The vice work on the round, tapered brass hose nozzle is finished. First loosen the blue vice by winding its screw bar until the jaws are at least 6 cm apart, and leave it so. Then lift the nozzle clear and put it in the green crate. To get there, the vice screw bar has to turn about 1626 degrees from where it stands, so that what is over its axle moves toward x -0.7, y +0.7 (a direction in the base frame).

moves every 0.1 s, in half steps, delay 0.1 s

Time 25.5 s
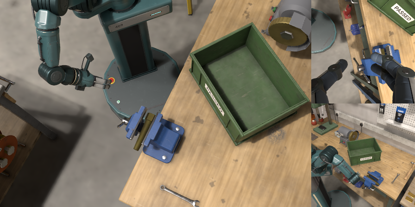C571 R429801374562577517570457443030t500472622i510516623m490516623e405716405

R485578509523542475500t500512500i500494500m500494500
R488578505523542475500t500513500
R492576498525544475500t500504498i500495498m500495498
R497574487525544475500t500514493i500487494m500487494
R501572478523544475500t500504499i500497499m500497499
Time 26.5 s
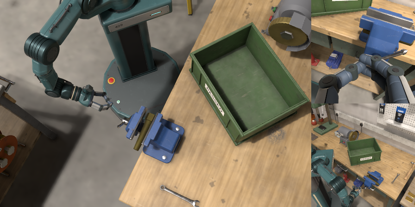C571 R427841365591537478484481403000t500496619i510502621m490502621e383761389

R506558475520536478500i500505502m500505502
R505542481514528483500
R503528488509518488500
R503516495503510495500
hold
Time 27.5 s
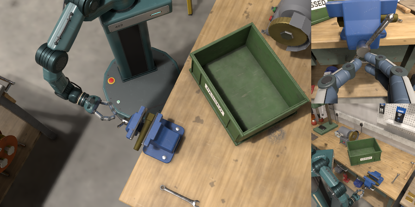C571 R428853359588526459458500409003t500491622i510508623m490508623e384782391

R518568476
R521566464
R521544456
R519516449
R517494447
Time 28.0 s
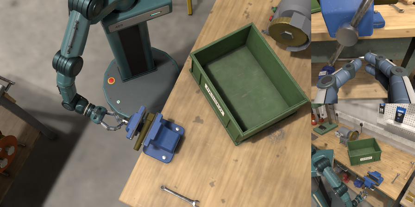C571 R433866350588525460458500409003t500491622i510508623m490508623e394798394

R517472455e514480477
R516454467e498450467
R508442483
R506438501
R511434523
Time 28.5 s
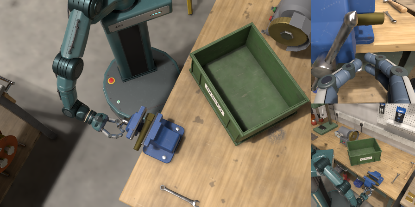C571 R436856341587526459458500409003t500491622i510508623m490508623e396791387

R518436544
R530450563
R541470576t500492503
R546500579t500489504
R544526574t500487505
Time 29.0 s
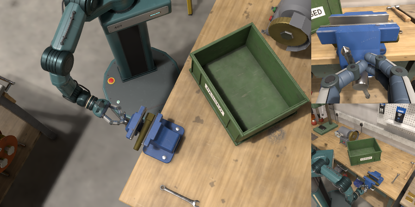C571 R441845353587526458457499410000t500499618i510509623m490509623e394773384

R537552560t500484506
R524572543t500484506
R510584519t500486504
R495588495t500501500m500496499
R486580464t500506498m500499500
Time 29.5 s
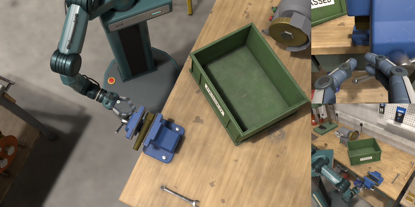C571 R446860364587525459458499409011t500483624i510509623m490507622e396785387

R479560443
R472534427m500505502
R472508421i500512504m500506502
R474480422i500517507m500506502
R482456432i500521508m500502501
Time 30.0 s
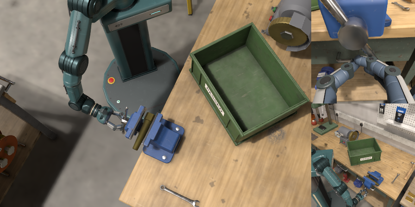C571 R437868350588525459458500409000t500488623i510494616m490508623e398802395

R488434448i500526510e482436465
R499420469i500529511e478410462
R509418504i500522506e480400471
R519424533i500509501e488404483
R531436557t500498501i500493498e497418489
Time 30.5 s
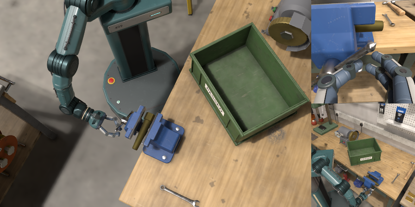C571 R435851343587526458457499410008t500493621i510521627m490509624e394786388

R538460573t500496502i500488497e502444499
R543490578t500493503i500489497e509478506
R541518576t500490504
R535544566t500488505i500497499
R529564550t500486506
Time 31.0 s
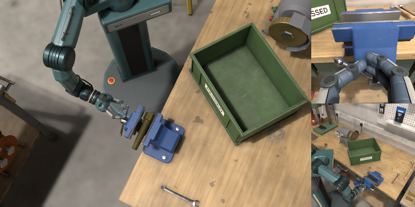C571 R443847360587526458457499410000t500497619i510510623m490509624e395774388

R516578529t500486505
R501586506t500495501m500496498
R487588478t500503498m500497498
R481570450t500506498m500501500
R475544432m500505502
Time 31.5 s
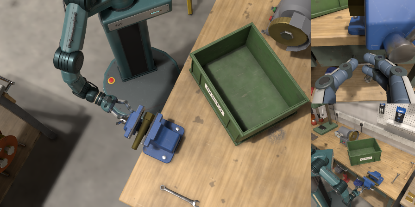C571 R442865362588525459458499409003t500486623i510504621m490503620e396793393

R473522423i500509504m500506503
R474492422i500516506m500506503
R477466426i500520508
R486442441i500525509m500501500
R495426460i500529511
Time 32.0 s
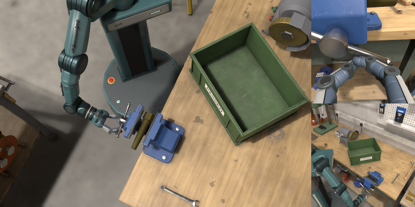C571 R434865346588525459458500409000t500488623i510493616m490509624e398802397

R506420491i500527509
R508426516i500517504e482408489
R514448518i500496499
Rt500497501i500488497
Rt500497501i500487496
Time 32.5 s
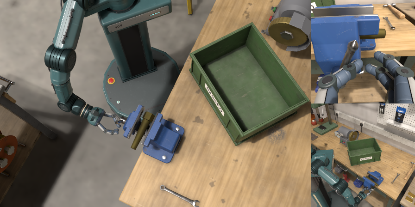C571 R434849344587526459457499410008t500492622i510520626m490509623e393782391

Rt500497501
Rt500496501i500496499
R506498508
R517482533
R529470559
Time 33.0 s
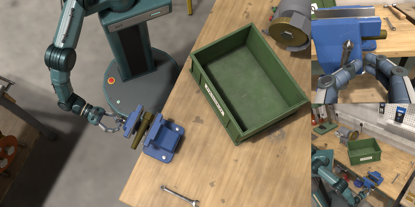C571 R434848345587526459457500410003t500492621i510509623m490509623e393781391

R539480575t500493503
R544504581t500490504
R540534574t500488505
R533558560t500487505
R520574536t500487505
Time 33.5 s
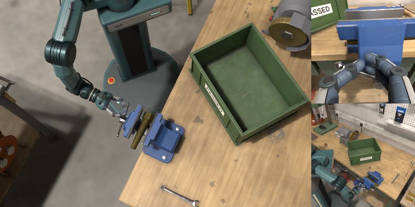C571 R442849362587526458457499410001t500494621i510509623m490509623e395776393

R507584514t500491503m500498500
R490588489t500502499m500496499
R485580461t500506498m500500501
R478556439m500504502
R473532425t500504499i500506502m500506503
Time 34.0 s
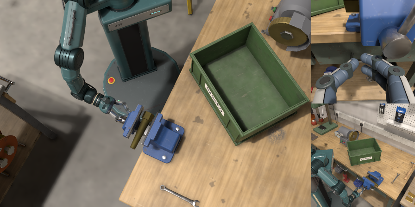C571 R440867361588525459458499409000t500488623i510500620m490503621e396796398

R472504421t500502499i500513505m500507503
R475478424i500519507m500506502
R483452436i500522508m500502500
R489432452i500527509m500500499e480438474
R501420478i500529510m500499499
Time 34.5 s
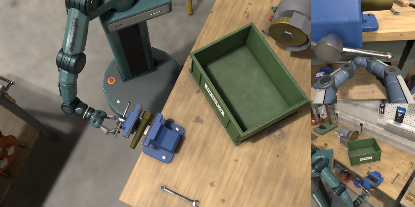C571 R432862345587525459457500410001t500489623i510499619m490510624e396802398

R510420511i500520505
R522424538i500504501
R533438560i500491498
R540466574t500494503i500487497
R543494578t500491503e507468489
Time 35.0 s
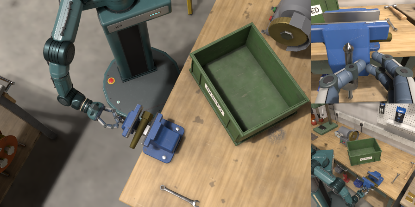C571 R435845351587526458457499410002t500497619i510517625m490509623e392779396

R542524574t500489504e508500477
R536548562t500487505e509536488
R524568543t500487505
R512580526t500487505m500499500
R498586501t500498501
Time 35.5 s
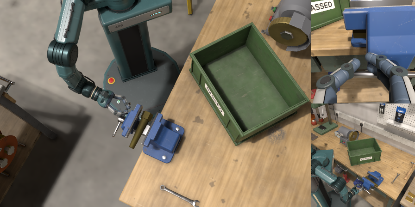C571 R442854365588525459458499409009t500487623i510509623m490511624e394781395

R488588474t500504499m500499500
R480566446t500506498
R476542430
R474514422i500510504m500507503
R474488422i500516506m500506503e513524497
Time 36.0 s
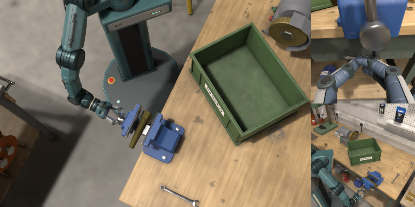C571 R436869357588525459458499409000t500489623i510495617m490506622e395801400

R478460429i500521508m500502501e500488482
R487440443i500525509e487452476
R498424467i500529510e479420476
R507420496i500525507
R514424528i500512503
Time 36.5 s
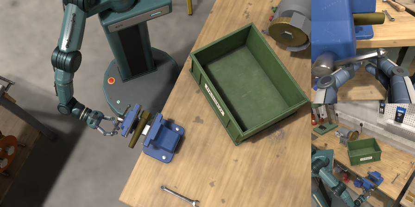C571 R430856344587526459457500410007t500491622i510515625m490509624e393795397

R529430550i500495499
R538454571i500488497e501428496
R543482578t500493502i500488497e505450489
R544512574t500490503e508488485
R539538567t500488504e510526494
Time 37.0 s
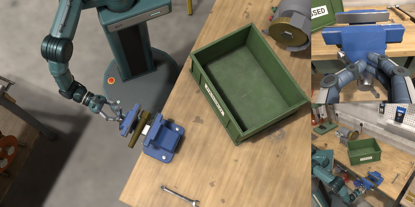C571 R436845358587526458457499410000t500498619i510511624m490509624e392775396

R530562553t500487505
R520574538t500486506
R508574516t500493503i500499500m500497499
R500570502t500502500
R500542492t500505498m500499499
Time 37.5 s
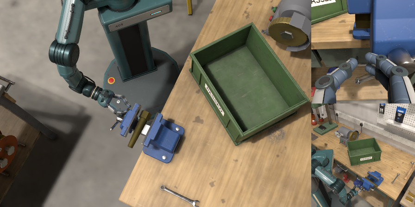C571 R441860367587526458457499410010t500484624i510509623m490508623e393787397

Rt500505498
R506504499
Rm500503501
Ri500501500m500504502
R499500504m500504502
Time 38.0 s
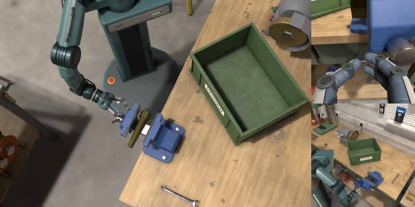C571 R440863366587526458457500410004t500490622i510509623m490506622e394791398

R492496508t500495500i500505500m500510502
R481492518504500501500t500489500i500511500m500515501
R471488524510500502500t500496500i500504500m500505500
R466482529519500507500t500491500i500510500m500508499
R470478532528500511500t500496500i500504500m500502499
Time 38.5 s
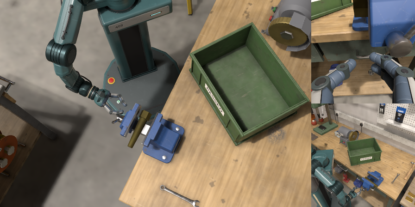C571 R435861370587529460457504410020t500483622i510516623m490518624e390788400

R482474533541502518500t500488500i500512500m500511500e481414477
R490472531550504523500t500486500i500515500m500514500
R495470530553506527500
R497470530552506533500
R503470530548504539500
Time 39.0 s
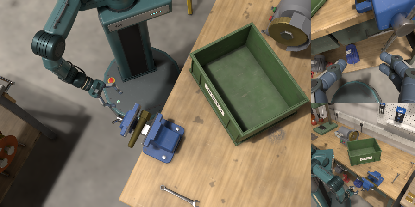C571 R430854379576559474450530419050t500467622i510532623m490531623e387766395

R510474527543502543500
R522480520534498547500
R534486514526492552500
R544492513520484554500
R551496510513480557500
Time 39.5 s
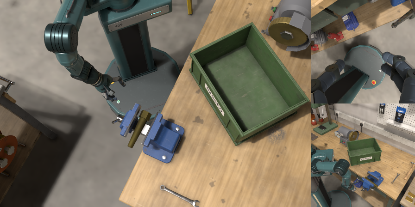C571 R434849385543590499437530428053t500466622i510534623m490533623e406742388

R553498509503478556500
R553498509495476554500
R551498510489474553500
R549498510481472551500
R546500507474470547500e608514565
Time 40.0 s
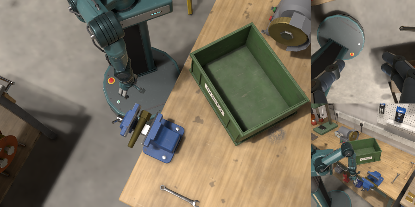C571 R447849387494600501447498415054t500466622i510534623m490533623e443735391

R542500504469470544500
R540500495462472538500
R537498491457474533500
R532498485452474527500
R528498480449474523500
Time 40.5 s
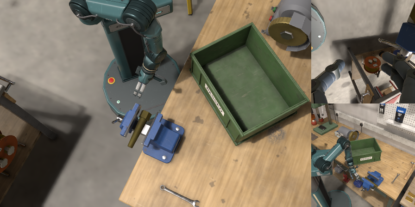C571 R458849385463586463477454414054t500466622i510534623m490533623e467742408

R527498476447476514500
R526498471445478507500e540564545
R524498469442480500500
R522498468444482494500
R519498472449484490500
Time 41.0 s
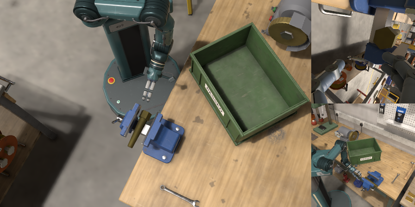C571 R465848377469552421497416446054t500466622i510534623m490533623e479759421

R516500477458486488500
R510500484469490490500
R504498491481494493500
Re512512501
R498500500498500500500
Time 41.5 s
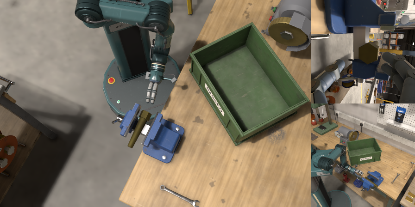C571 R469847372480529406494404472054t500466622i510534623m490533623e480773425

R498500500
hold
hold
hold
R496500501
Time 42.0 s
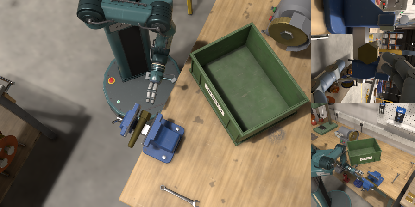C571 R469847372480528406494404472054t500466622i510534623m490533623e481774425

hold
hold
R496500499
R494500492498504500500
R492502484498508501500
R490504473496512501500
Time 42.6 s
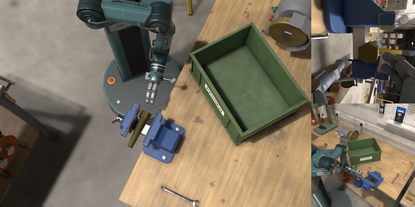C571 R469847371479528406494404473054t500466622i510534623m490533623e481774424

R486504464493516502500
R483504461493514502500
R485504461496510501500
R484504465498506500500
R484502471500504500500
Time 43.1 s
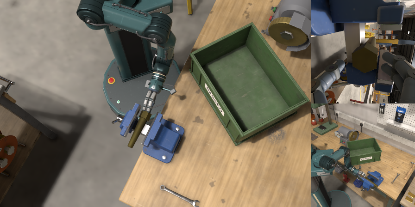C571 R465848362467523408493403478054t500466622i510534623m490533623e479778415

R489500479
R493500488500502498500
R495500495
hold
hold
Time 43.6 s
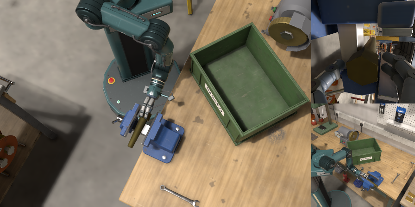C571 R463849356465524409492403478054t500466622i510534623m490533623e477778410

R498498501t500504500i500496500m500496500
Rt500512500i500488500m500488500
Rt500512500i500488500m500488500
Rt500503500i500498500m500499500
Rt500507497i500494498m500494498
Rt500520492i500484495m500484495
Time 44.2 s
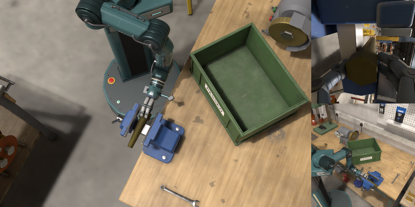C571 R463849356465524409492403478039t500474623i510527624m490527623e477778410

Rt500531485i500474491m500474491
Rt500530485i500474491m500474491
Rt500531484i500473490m500472490
R500496502t500531485
R500492502500498500500
R501482502
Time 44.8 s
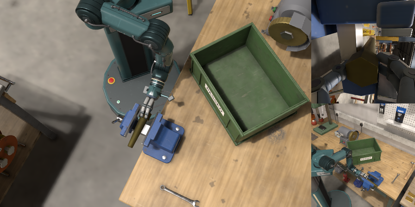C571 R463849356465523409492403478034t500477621i510525623m490525622e477778410

R503474503500498500500
R503464505500496500500
R503452505498494500500e493458511
R503440505494494501500
R501432506491494502500
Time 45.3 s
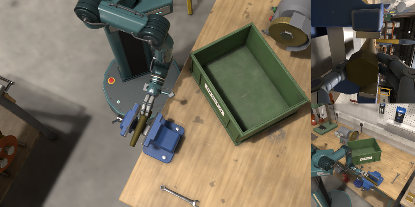C571 R465841357468524408492403477033t500477621i510525623m490525623e477770411

R499428506489496503500
R499430504486496505500
R500442502489496503500
R499462504493498502500
R497480503
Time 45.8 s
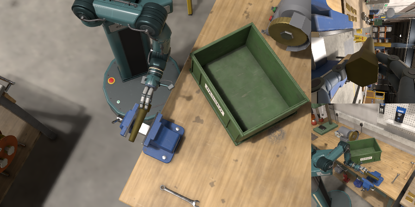C571 R465824358472516405495401485033t500477621i510525623m490525623e476758413

R498492501498500501500
hold
hold
R507490504499500496500
R519480507502500492500
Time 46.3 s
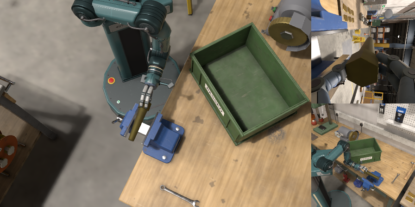C571 R465822358472514405496401486033t500477621i510525623m490524623e475756413

R536466511508502485500
R552452513513504481500
R568440515517506473500e485418521
R578430517518506469500e476420523
R582426518518508467500
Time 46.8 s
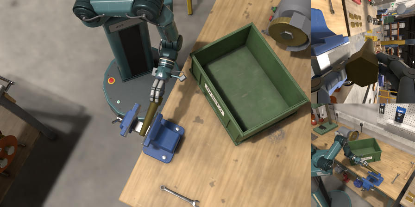C571 R479810360473530408477406476033t500477621i510525623m490524623e474742417

R584426519520506468500
R586428517520506468500
R586434517521508466500
R590444520521508466500
R594452521519506465500
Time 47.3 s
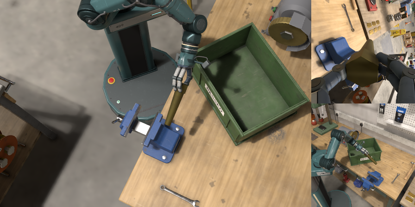C571 R503793365480555419448424461033t500477621i510525623m490524623e470726420

R598466522518506467500
R600478520520506468500
R602488521521506466500
R604494521519506465500e547522493
R603496523518506467500e549528493
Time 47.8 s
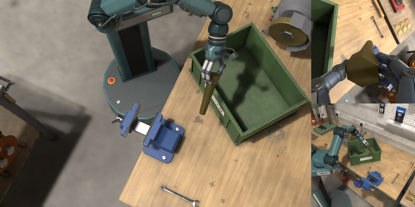C571 R531787371496574432426452452033t500477621i510524623m490524623e478724418

R603496523521506466500
R601496523521506466500t500529486i500482493m500471488
R600496522520506468500
R590496520517506471500
R576496517514506475500
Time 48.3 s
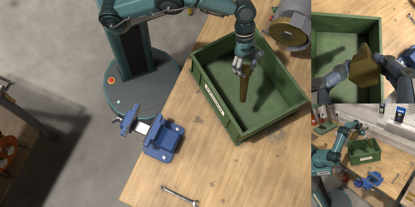C571 R560787377515584448414485451029t500479621i510519622m490525623e493731416

R551496512509504480500
R529494507505502487500
R509494504
hold
hold
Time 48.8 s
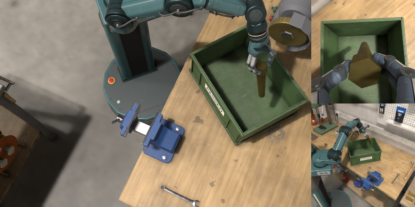C571 R571787379524585453412499453029t500479621i510519622m490525623e500734415

R496498501500500498500
hold
hold
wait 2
R497494503
hold
